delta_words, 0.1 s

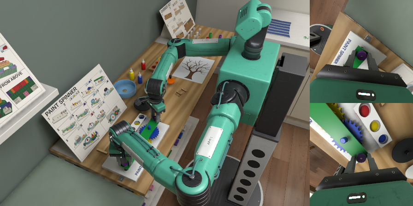R -3 975 935, 0 100 0, -56 0 83, 37. L -137 977 661, 0 100 0, -100 0 2, 37. Base. Camera 1050, 0 68 73, 100 0 0

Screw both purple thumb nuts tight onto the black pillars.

R near 1 ccw 27 L up 1 ccw 27 B500500500
